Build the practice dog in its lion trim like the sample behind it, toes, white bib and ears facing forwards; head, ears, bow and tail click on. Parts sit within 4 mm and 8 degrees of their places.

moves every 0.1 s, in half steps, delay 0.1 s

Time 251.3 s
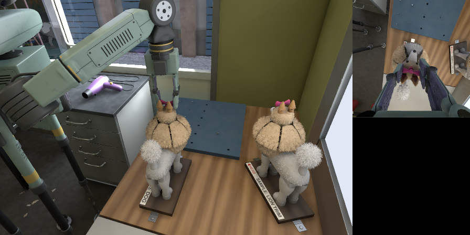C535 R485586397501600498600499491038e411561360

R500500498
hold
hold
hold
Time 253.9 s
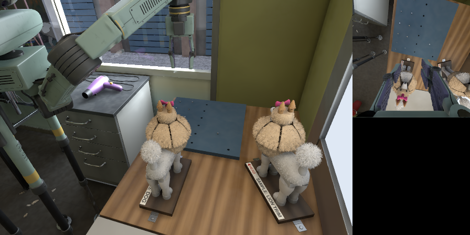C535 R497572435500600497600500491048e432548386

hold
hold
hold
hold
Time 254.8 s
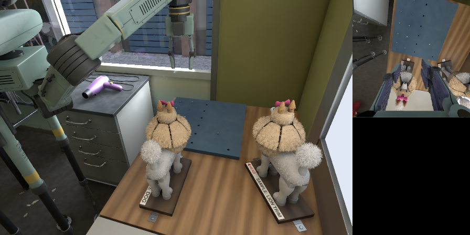C535 R497572435500600498600500491048e432548386

done
